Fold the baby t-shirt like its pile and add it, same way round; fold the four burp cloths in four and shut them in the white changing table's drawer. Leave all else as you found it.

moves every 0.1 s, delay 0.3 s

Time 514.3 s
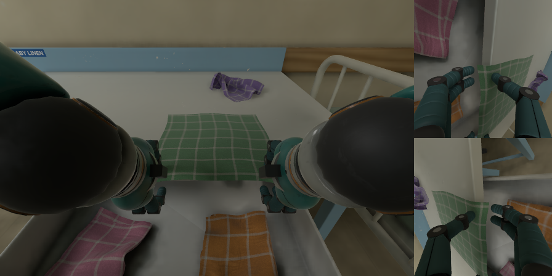C534 R528562312500576564500564424026t500478645i512521646m488520646e598491275 L476563312500577564500436577029t500523645i512477646m488478646e417474285 E500534

R500497500t500505500i500495500m500494500 L500497500t500496500i500504500m500504500
R500495500t500505500i500495500m500495500 L500495500i500504500m500504500
R500495500t500505500i500495500m500495500 L500495500t500496500i500504500m500504500
R500496501t500505500i500495500m500494500 L500496501i500504500m500504500
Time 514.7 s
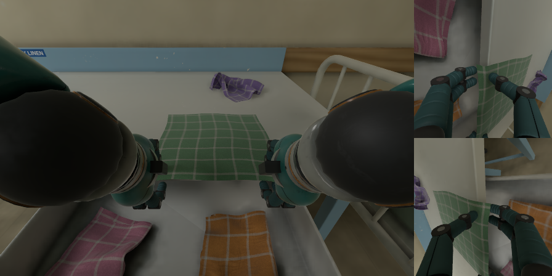C534 R528562313500576565500565424016t500483645i512517646m488515647e598490275 L476562313500577564500436577019t500518645i512482646m488482646e417473285 E500534

R500498501t500505500i500495500m500495500 Lt500496500i500504500m500504500
Rt500505500i500495500m500494500 L500499500t500497500i500504500m500504500
Rt500505500i500495500m500494500 Lt500497500i500504500m500504500
Rt500505500i500495500m500494500 L500500500t500497500i500504500m500505500
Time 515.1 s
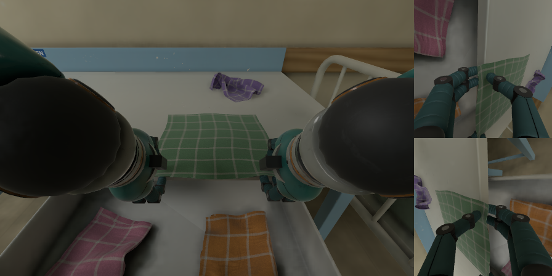C534 R528560313500576564500564424004t500489645i512511647m488509647e598488275 L476560313499577564500436577011t500514645i512486646m488487646e417472285 E500534

Rt500506499i500494499m500494499 Lt500497500i500504500m500505500
Rt500502499i500493499 Lt500497500i500504500m500505500
Rt500504498i500494498m500496498 Lt500496501i500504500m500505500
Rt500508497m500493497 Li500505500m500505500
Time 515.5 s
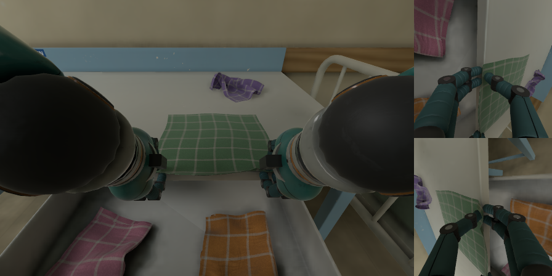C534 R528560313500576564500564424000t500491647i512508648m488506648e598488275 L476560313499577564500436577002t500510645i512491646m488492646e417472285 E500534

Rt500513494i500493496m500490495 Lt500496500i500505500m500505500
Rt500515493i500491495m500488494 Lt500494500i500505500
Lt500495498i500503499m500504498
Lt500490496i500507497m500508497
Lt500486493i500511495m500512495
